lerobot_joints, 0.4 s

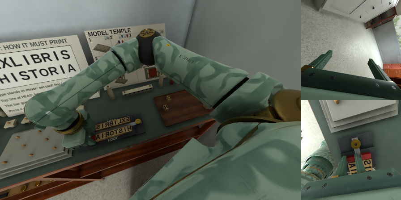R joints 109 3 -102 98 121 -92 53, 430 55 830, -1 0 -100, 93 -36 -1, 24. L joints 2 8 33 23 -4 -80 48, -98 413 401, -86 11 -49, -28 70 65, 110. Torso joints 206. Base. Head -38 51. Camera 186 -46 1233, 49 -39 -78, -62 -79 0
{"right_j1.pos": 108.7, "right_j2.pos": 2.7, "right_j3.pos": -102.4, "right_j4.pos": 97.6, "right_j5.pos": 120.5, "right_j6.pos": -92.3, "right_j7.pos": 52.5, "right_grip.pos": 22, "left_j1.pos": 2.0, "left_j2.pos": 8.4, "left_j3.pos": 33.4, "left_j4.pos": 23.4, "left_j5.pos": -3.6, "left_j6.pos": -80.3, "left_j7.pos": 48.4, "left_grip.pos": 100, "t1.pos": 206.0, "forward.pos": 0.0, "left.pos": 0.0, "turn_left.pos": 0.0, "pan.pos": -38.0, "tilt.pos": 51.1}

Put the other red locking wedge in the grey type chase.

{"right_j1.pos": 109.4, "right_j2.pos": 2.4, "right_j3.pos": -102.5, "right_j4.pos": 97.5, "right_j5.pos": 121.5, "right_j6.pos": -93.0, "right_j7.pos": 52.9, "right_grip.pos": 21, "left_j1.pos": 1.9, "left_j2.pos": 8.3, "left_j3.pos": 33.4, "left_j4.pos": 23.6, "left_j5.pos": -3.6, "left_j6.pos": -80.3, "left_j7.pos": 48.4, "left_grip.pos": 100, "t1.pos": 206.4, "forward.pos": -0.1, "left.pos": 0.1, "turn_left.pos": 0.0, "pan.pos": -37.9, "tilt.pos": 51.2}
